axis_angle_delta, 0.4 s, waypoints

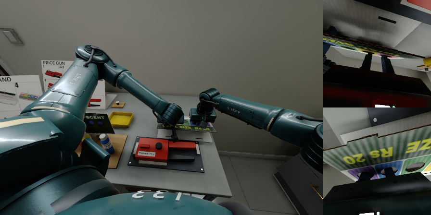R 531 91 876, 11 6 -99, -47 88 0, 31. L 461 223 917, 57 30 -76, -47 88 0, 26. Base. Head 32 39. Camera 100 46 1318, 66 42 -62, 54 -84 0

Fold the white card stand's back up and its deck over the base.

right position: 0.1 0.0 -0.9; rotation: -0.50 0.86 -0.12 4.4; gripper: 3.2
left position: 0.5 0.1 -0.1; rotation: 0.15 0.25 -0.96 0.3
base: 0.0 0.0 0.0
